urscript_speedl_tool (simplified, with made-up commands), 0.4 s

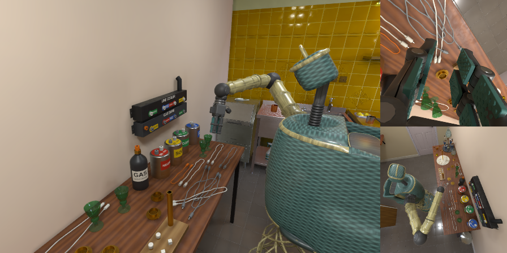R 149 431 1086, -15 93 -32, 19 -30 -94, 30. Base. Camera 804, 0 35 94, 100 -1 0

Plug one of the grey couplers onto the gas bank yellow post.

speedl(in_tool([0.151, -0.183, 0.108, -0.24, -0.24, -0.73]), a=5)
rq_move(187)
set_base([0.000, 0.000, 0.000])
